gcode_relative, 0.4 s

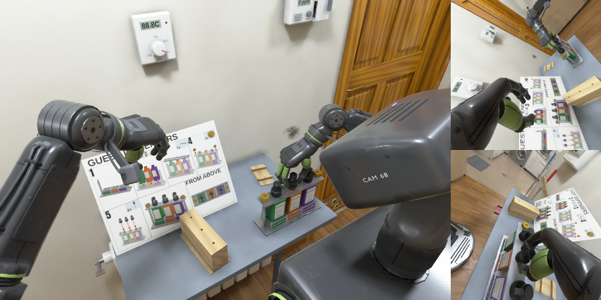R 404 -173 1050, 0 0 -100, 25 97 0, 24, tips 15 28 124, 23 67 125, 6 67 125, -10 43 56, -22 41 51. L 442 222 1268, 43 0 -90, -30 94 -14, 31, tips 15 -24 124, 24 -70 125, 6 -70 125, -10 -40 66, -21 -39 60. Base. Camera -63 295 1625, 73 -37 -58, -48 -87 -4

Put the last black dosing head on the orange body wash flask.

T1 G91 G1 X-1.4 Y0.5 Z-1.3 A-0.1 B0.3 C-40.6 S9.2
T2 G91 G1 X0.0 Y0.0 Z0.0 A0.0 B0.0 C0.0 S31.5
